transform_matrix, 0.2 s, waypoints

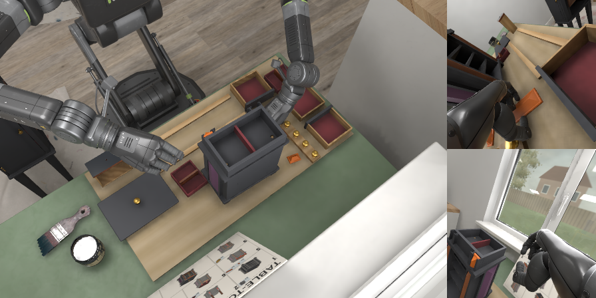R 619 -189 1087, 35 50 -79, 80 29 53, 8, tips 17 29 106, 19 60 107, 6 44 68, -10 41 60, -20 38 55. L 582 145 785, 17 -2 -98, 7 100 -1, 21, tips 16 -22 106, 17 -73 107, 6 -43 74, -10 -40 66, -21 -39 59. Base. Camera 967 -324 1887, -34 26 -90, 59 81 1
right matrix: -0.495 0.795 0.351 0.619 0.818 0.289 0.498 -0.189 0.295 0.533 -0.793 1.087; gripper: 0.008; thumb: 0.017 0.029 0.106; index: 0.019 0.060 0.107; middle: 0.006 0.044 0.068; ring: -0.010 0.041 0.060; little: -0.020 0.038 0.055
left matrix: -0.983 0.067 0.172 0.582 0.064 0.998 -0.020 0.145 -0.173 -0.009 -0.985 0.785; gripper: 0.021; thumb: 0.016 -0.022 0.106; index: 0.017 -0.073 0.107; middle: 0.006 -0.043 0.074; ring: -0.010 -0.040 0.066; little: -0.021 -0.039 0.059
base: 0.000 0.000 0.000

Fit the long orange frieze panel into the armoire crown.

right thumb: 0.017 0.030 0.106; index: 0.019 0.059 0.107; little: -0.020 0.039 0.055
left matrix: -0.983 0.065 0.172 0.582 0.064 0.998 -0.015 0.147 -0.173 -0.004 -0.985 0.783; gripper: 0.019; index: 0.017 -0.069 0.108; little: -0.021 -0.040 0.059
